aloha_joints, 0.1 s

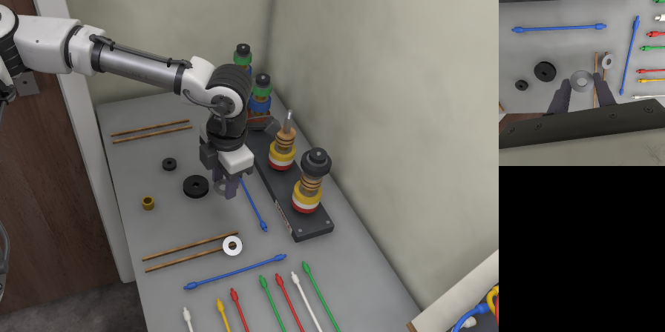R joints -53 101 91 118 -99 -84 135, 664 -53 926, 0 0 -100, -34 -94 0, 39. Torso joints 631. Base. Camera 250 -369 1555, 57 36 -74, 61 -79 8
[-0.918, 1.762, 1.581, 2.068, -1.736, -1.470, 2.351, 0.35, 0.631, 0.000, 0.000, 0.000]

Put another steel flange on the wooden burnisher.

[-0.853, 1.784, 1.545, 1.894, -1.779, -1.525, 2.448, 0.25, 0.631, 0.000, 0.000, 0.000]
